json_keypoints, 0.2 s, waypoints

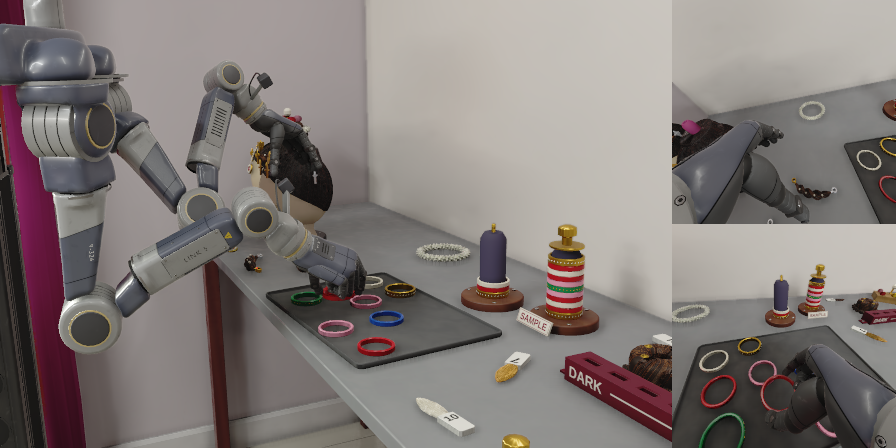R 491 -113 811, 20 51 -84, 93 -36 0, 37, tips 15 9 125, 15 79 125, 6 43 71, -10 40 63, -21 39 57. L 473 220 982, 16 -30 -94, -88 -48 0, 96, tips 15 12 123, 21 -106 124, 4 -106 125, -13 -107 122, -28 -104 102. Base. Camera 228 -1309 1209, 21 95 -22, 98 -22 -3
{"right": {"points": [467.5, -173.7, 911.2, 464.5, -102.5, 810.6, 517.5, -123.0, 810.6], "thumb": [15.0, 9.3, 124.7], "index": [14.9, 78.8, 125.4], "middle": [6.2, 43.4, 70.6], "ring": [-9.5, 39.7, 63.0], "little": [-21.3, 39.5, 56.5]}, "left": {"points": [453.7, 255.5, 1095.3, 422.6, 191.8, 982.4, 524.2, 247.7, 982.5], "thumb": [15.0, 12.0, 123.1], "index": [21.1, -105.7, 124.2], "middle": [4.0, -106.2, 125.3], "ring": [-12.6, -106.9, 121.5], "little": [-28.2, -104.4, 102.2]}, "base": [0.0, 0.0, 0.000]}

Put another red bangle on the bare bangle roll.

{"right": {"points": [510.8, -175.7, 940.4, 515.4, -107.3, 839.7, 554.4, -122.9, 839.6], "thumb": [16.0, 13.8, 124.6], "index": [15.2, 74.2, 125.3], "middle": [6.2, 43.4, 69.4], "ring": [-9.6, 40.0, 61.9], "little": [-21.1, 39.4, 55.8]}, "left": {"points": [454.6, 256.8, 1094.6, 423.4, 193.0, 981.8, 525.1, 248.8, 981.7]}, "base": [0.0, -0.2, 0.000]}
